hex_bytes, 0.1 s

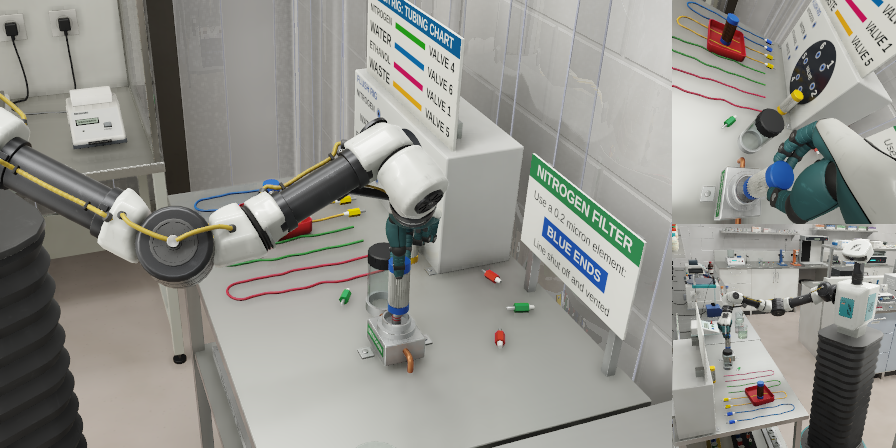R 100 701 1075, -1 100 0, 13 0 99, 25, tips 15 27 124, 24 67 125, 6 67 125, -10 43 56, -22 42 51. Base. Camera 865, 0 51 86, 100 0 0

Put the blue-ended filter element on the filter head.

800800845800800800E3F800800800800800800800800800800800800800800800800800800
